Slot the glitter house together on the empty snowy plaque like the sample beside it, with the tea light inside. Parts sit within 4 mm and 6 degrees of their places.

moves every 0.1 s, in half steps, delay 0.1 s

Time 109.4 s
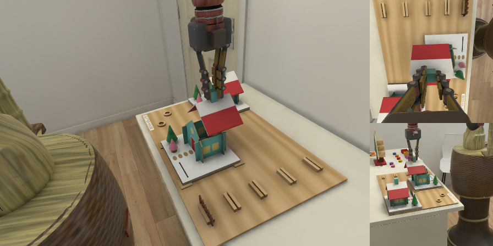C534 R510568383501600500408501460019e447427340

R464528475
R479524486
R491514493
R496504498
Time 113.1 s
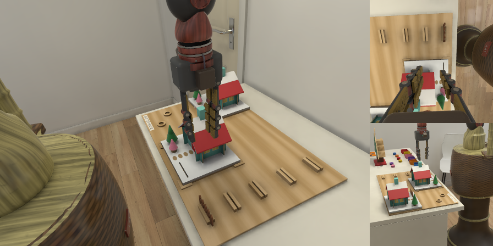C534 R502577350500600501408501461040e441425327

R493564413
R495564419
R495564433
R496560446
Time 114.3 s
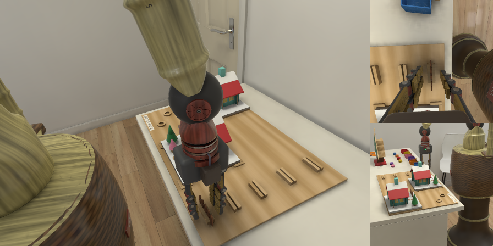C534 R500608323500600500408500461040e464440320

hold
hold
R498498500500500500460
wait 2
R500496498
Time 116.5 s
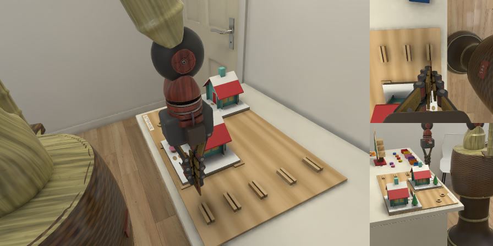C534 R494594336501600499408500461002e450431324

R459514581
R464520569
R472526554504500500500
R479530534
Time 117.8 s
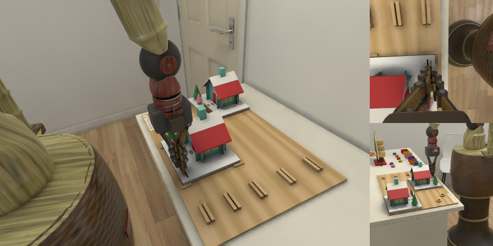C534 R485602356501600501408501461002e451436337

R508500503
R508500503498498502500
R506502500
R502506500
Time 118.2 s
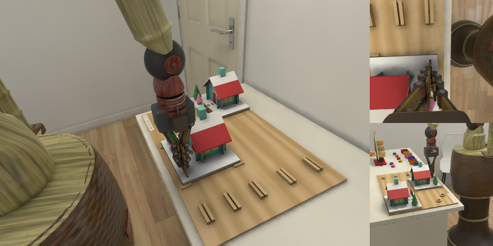C534 R487603357500600500408500460002e452436338

R498510498
R498510498
R498508498
R498506498
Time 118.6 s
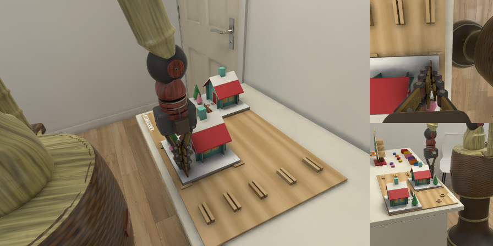C534 R487605357500600500408500460002e455438339

hold
hold
R498498498500500500508
hold
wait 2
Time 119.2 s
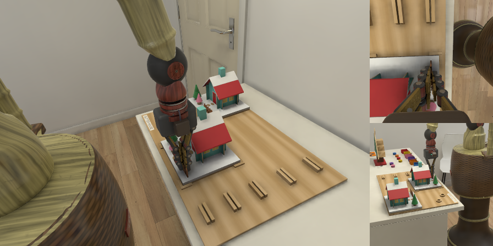C534 R487606357500600500408500460002e455439340

hold
hold
hold
R498498498500500500512
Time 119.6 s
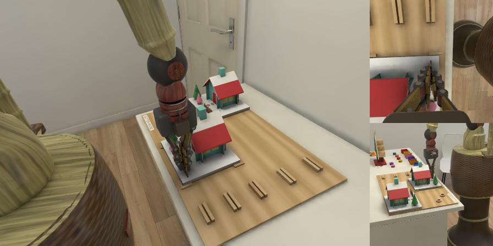C534 R487606357500600500408500460003e455439340

hold
R500498498
hold
hold
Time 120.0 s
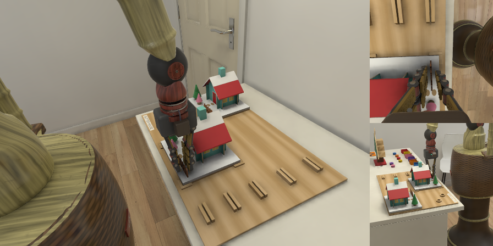C534 R487606357500600500408500460018e455439340

hold
hold
hold
hold
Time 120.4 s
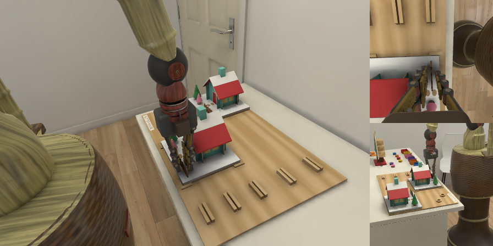C534 R487606357500600500408500460018e456439340

hold
hold
R498472498
R498444498
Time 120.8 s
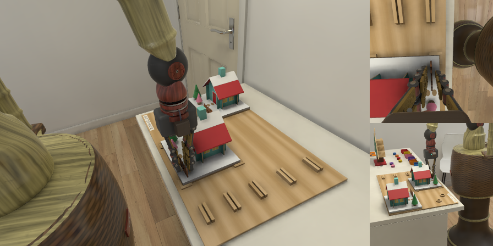C534 R487606357500600500408500460018e456439340

R498420498
R496412494
R497408486
R498408478
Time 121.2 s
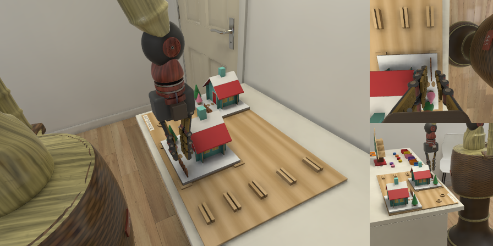C534 R487593356500600500408500460018e445430334

R496414474
R496424474
R496440478
R497452482
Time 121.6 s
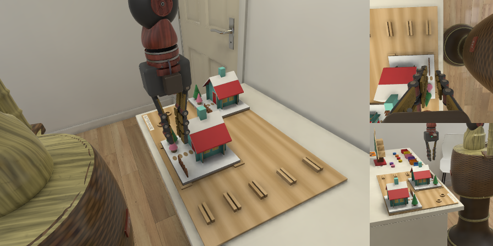C534 R486576352500600500408500460018e430422325

R499470488
R500484494
R498496496
hold
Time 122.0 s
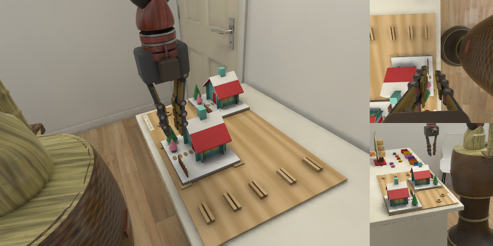C534 R486569350500600500408500460018e425420322

hold
hold
hold
hold
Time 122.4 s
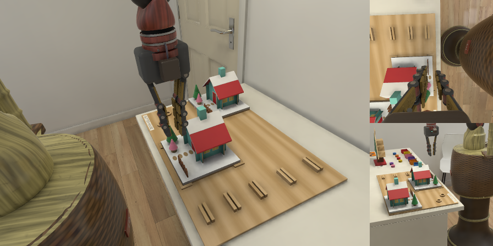C534 R486569350500600500408500460018e425420322

hold
hold
hold
hold
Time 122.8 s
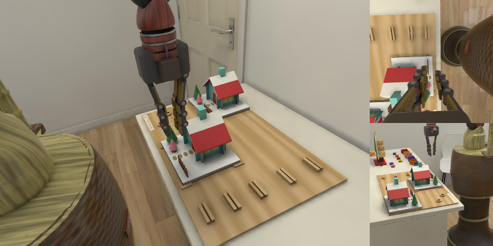C534 R486569350500600500408500460018e425420322

done
